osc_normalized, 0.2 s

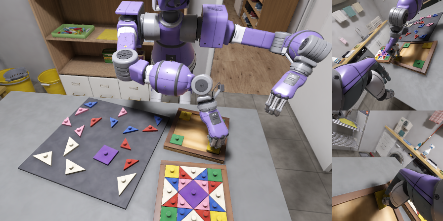R 552 209 50, 0 0 -100, 86 51 0, 2, tips 15 34 124, 16 58 126, 7 44 66, -10 41 59. L 446 404 151, 0 0 -100, -76 65 0, 25, tips 15 -27 124, 21 -67 125, 4 -67 125, -12 -67 122. Base. Camera 1040 86 638, -74 -8 -67, -11 99 1

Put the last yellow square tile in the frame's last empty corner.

[0.012, 0.007, -0.029, 0.000, 0.000, 0.000, 0.99, 0.000, 0.000, 0.000, 0.000, 0.000, 0.000, 0.000, 0.000, 0.000, 0.000, 0.000, 0.000, 0.000, 0.000, 0.000, 0.000, 0.000, 0.000, 0.49, 0.000, 0.000, 0.000, 0.000, 0.000, 0.000, 0.000, 0.000, 0.000, 0.000, 0.000, 0.000, 0.000, 0.000, 0.000]
